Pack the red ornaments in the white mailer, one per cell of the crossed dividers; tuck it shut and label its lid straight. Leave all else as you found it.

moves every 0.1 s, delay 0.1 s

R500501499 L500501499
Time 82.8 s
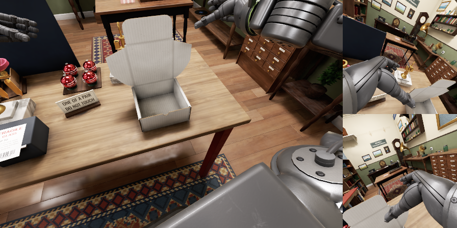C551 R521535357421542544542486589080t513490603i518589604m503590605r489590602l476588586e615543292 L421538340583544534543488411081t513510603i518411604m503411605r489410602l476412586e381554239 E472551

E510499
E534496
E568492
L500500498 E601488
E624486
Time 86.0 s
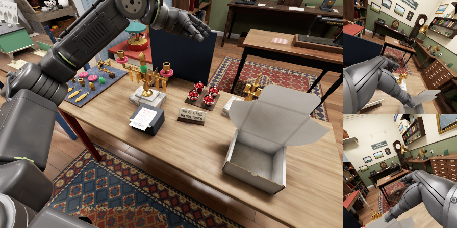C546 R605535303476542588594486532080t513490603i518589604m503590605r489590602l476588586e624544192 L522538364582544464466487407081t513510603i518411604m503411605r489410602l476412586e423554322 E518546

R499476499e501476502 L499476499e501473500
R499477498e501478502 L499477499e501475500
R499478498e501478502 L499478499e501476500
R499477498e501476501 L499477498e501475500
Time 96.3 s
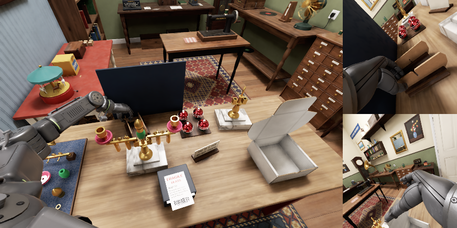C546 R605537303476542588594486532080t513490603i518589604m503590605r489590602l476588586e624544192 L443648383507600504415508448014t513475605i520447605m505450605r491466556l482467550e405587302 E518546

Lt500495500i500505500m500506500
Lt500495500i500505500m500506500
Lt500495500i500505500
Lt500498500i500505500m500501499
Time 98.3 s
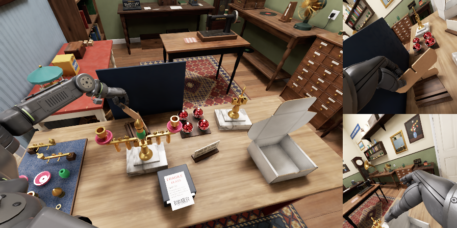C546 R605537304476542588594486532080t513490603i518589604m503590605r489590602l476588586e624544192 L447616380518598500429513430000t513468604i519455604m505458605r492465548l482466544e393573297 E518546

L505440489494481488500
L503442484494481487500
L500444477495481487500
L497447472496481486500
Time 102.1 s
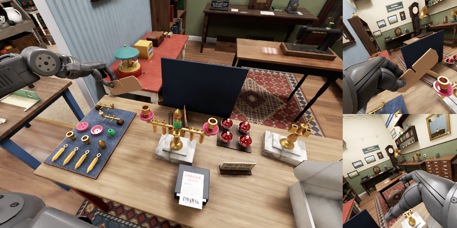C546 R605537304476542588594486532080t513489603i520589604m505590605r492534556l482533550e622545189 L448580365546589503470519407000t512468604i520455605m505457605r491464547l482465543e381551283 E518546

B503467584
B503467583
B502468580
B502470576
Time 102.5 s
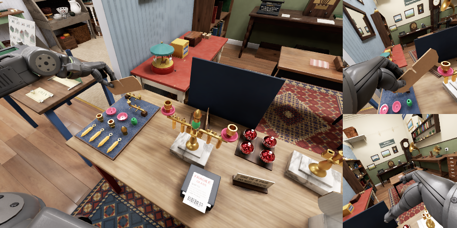C546 R605537304476542588594486532080t513489603i520589604m505590605r492534556l482533550e624545192 L448580365546589503470519407000t512468604i520455605m505457605r491464547l482465543e381551279 E518546

B502473570
B502475564
B502477557
B501480549
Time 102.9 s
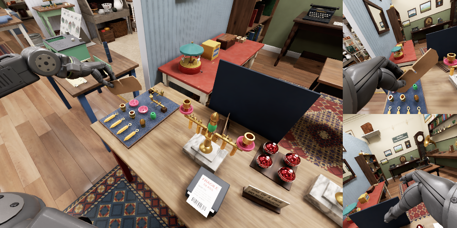C546 R605537304476542588594486532080t513489603i520589604m505590605r492534556l482533550e622545190 L448580365546589503470519407000t512468604i520455605m505457605r491464547l482465543e381551282 E518546

B501484541
B500488532
B500491522
B500495512
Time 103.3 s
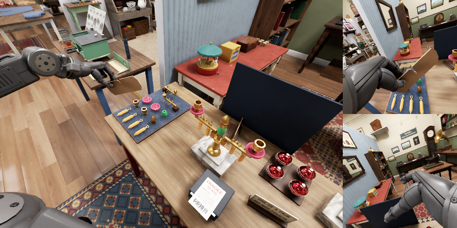C546 R605537304476542588594486532080t513489603i520589604m505590605r492534556l482533550e623544191 L448580365546589503470519407000t512468604i520455605m505457605r491464547l482465543e380551280 E518546

hold
hold
hold
hold
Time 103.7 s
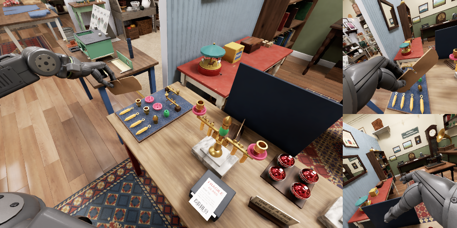C546 R605537304476542588594486532080t513489603i520589604m505590605r492534556l482533550e624544192 L448580365546589503470519407000t512468604i520455605m505457605r491464547l482465543e381551279 E518546

hold
hold
R498507511499496496500t500505501i500492501m500495500 L504502500503503503500
R495512524497491491500t500510501i500487501m500489500 L509505501505507506500
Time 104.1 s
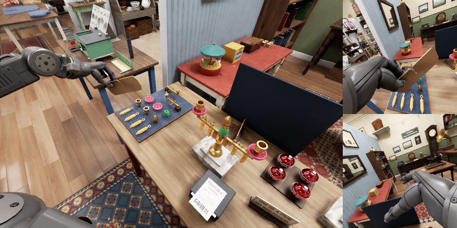C546 R605537304476542588594485532080t513490603i520589604m505590605r492534556l482533550e624544192 L448580365546589503470519407000t512468604i520455605m505457605r491464547l482465543e381551279 E518546

R493517537495486487500t500511501i500486501m500488500 L513507503508510509500
R493519542494484484500t500513500i500489500m500488500 L516508504509512511500
R492520543494483483500t500512500i500489500m500488500 L516508503510512512500
R491519540495482483500t500511500i500496500m500489500 L516508502511513512500
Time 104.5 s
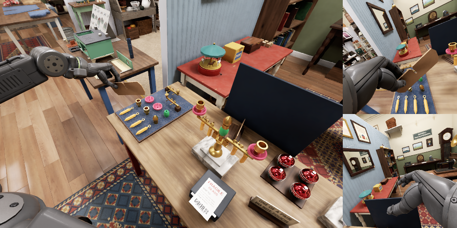C546 R603542315470551581585475547057t513504605i520572606m505575605r492534556l482533550e628552203 L451582366537593506458523412000t512468604i520455605m505457605r491464547l482465543e382554282 E518546

R491517537495482483500t500506500i500496500m500495500 L515508501511513512500
R492516535495482483500t499500500i500500499 L515508501511513512500
R492516534494482483500t500507499i500495499m500497499r500500499l500500499 L515508501511513511500
R493516532494482483500t500501500i500498500m500498500r500501500 L515508501511513511500t500489496
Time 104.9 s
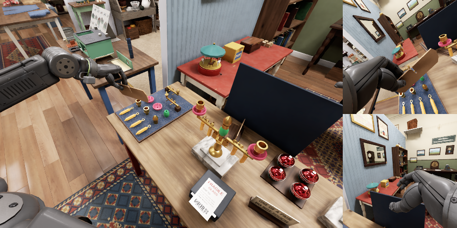C546 R600549329465563569565463567043t512511604i520567605m505567605r492534555l482533550e629563220 L457585368524596514440526424000t512468604i520455605m505457605r491464547l482465543e385559287 E518546

R493515530494482483500t501507499i500497500m500496499 L514508500512514511500
R493516528494482483500t500499500i500501500m500500501r500500501 L513508500512513511500
R493516525494481483500i500501500 L513509499512513511500
R493517524494481483500m500501500 L513509499512513511500
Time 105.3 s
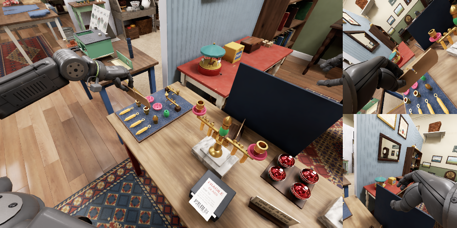C546 R598554337465573558545458579037t513515604i520565605m505565605r492534556l482533550e628566228 L460587368516596523428527436000t513468604i520455605m505457605r491464547l482465543e386562289 E518546

R493519523494481484500 L513510498512513511500
R493522522495481484500 L513510498512513511500
R492525520495481484500 L512511497512513510500
R492528519495481484500 L512511496512513510500
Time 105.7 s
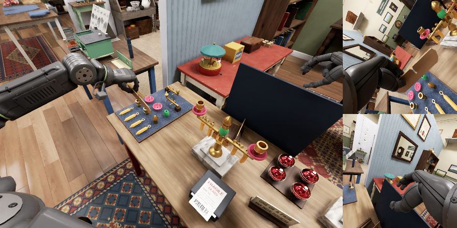C546 R595562346468584544515459590040t513513604i520566605m505566605r492534556l482533550e625567240 L465591368507593535415524453000t513468604i520455605m505457605r491464547l482465543e388565292 E518546

R491532519495481484500 L512511495513513510500
R490537519495481484500 L513512495513512510500
R489542519496481483500 L513513495514512510500
R488547518497480483500e487507526 L514515494514512510500
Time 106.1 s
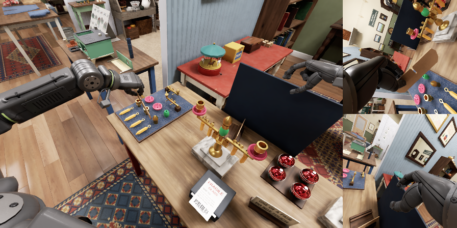C546 R592573352476591533488464592040t513513604i520566605m505566605r492534556l482533550e622570248 L469594368503588548407520469000t513468604i520455605m505457605r491464547l482465543e389567293 E518546

R487552518497480484500 L514516492514512510500
R486556517498480484500 L515517491514512510500
R486561516499481484500 L516519489514511510500
R485565514500481483500 L517521488515510510500
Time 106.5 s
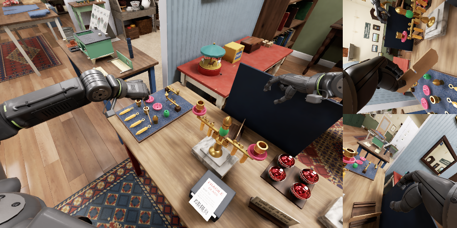C546 R588591358486596526462471588040t513513604i520566605m505566605r492534556l482533550e617574255 L473600366500579561402512485000t513468604i520455605m505457605r491464547l482465543e390570293 E518546

R484568512500481483500 L520523485515510510500
R484569509501481483500 L521525483515510510500
R484570506502481483500 L524527480515509510500
R484569503502481483500 L525529477515508510500
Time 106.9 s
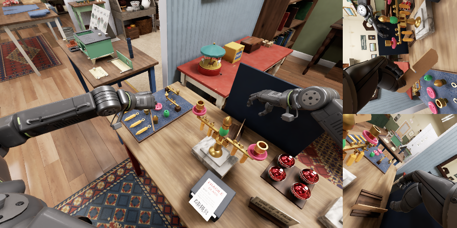C546 R584610361497597525441479578040t513513604i520566605m505566605r492534556l482533550e612579260 L479606362499569572400503496000t513468604i520455605m505457605r491464547l482465543e392573294 E518546

R485563500503483484500e483518511 L524529476514507509500
R488553498503485486500e486514508 L521526478512506508500
R492536497502490491500 L515517484508504506500
hold
